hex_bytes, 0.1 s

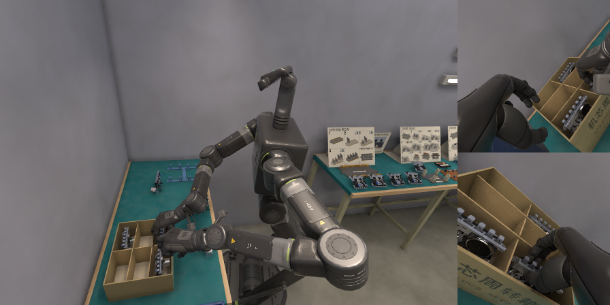R -222 812 662, -21 98 1, -96 -21 -20, 10, tips 16 35 125, 24 59 126, 6 60 125, -10 43 56, -22 42 51. L -135 668 492, -33 94 9, 91 34 -25, 42, tips 15 -19 125, 24 -75 125, 6 -75 125, -10 -40 66, -21 -39 59. Base. Camera 1686, 4 50 87, 100 -8 0

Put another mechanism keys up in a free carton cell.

800800800800800800E0F7FA7F38027FD80E8018048108028008008008008008008008008008008008008FC800800800800800800800800800800800800800800800800800800
